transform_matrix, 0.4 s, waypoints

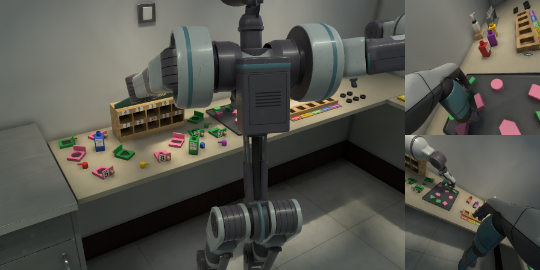R 385 -513 326, -1 0 -100, 97 23 -1, 119, tips 21 -14 152, 30 130 154, 6 130 155. L 735 -152 59, -1 0 -100, -87 49 1, 35, tips 21 -20 153, 21 -96 155, 8 -54 93. Camera -1004 349 897, 85 -16 -49, -18 -98 2
right matrix: -0.225 0.974 -0.008 0.385 0.974 0.225 0.000 -0.513 0.002 -0.008 -1.000 0.326; gripper: 0.119; thumb: 0.021 -0.014 0.152; index: 0.030 0.130 0.154; middle: 0.006 0.130 0.155
left matrix: -0.488 -0.873 -0.006 0.735 -0.873 0.488 0.001 -0.152 0.002 0.006 -1.000 0.059; gripper: 0.035; thumb: 0.021 -0.020 0.153; index: 0.021 -0.096 0.155; middle: 0.008 -0.054 0.093

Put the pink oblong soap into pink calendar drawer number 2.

right matrix: -0.225 0.974 -0.009 0.386 0.974 0.225 0.000 -0.513 0.002 -0.009 -1.000 0.326
left matrix: -0.496 -0.869 -0.008 0.734 -0.869 0.496 0.002 -0.158 0.002 0.007 -1.000 0.030; gripper: 0.020; thumb: 0.021 -0.032 0.153; index: 0.022 -0.087 0.155
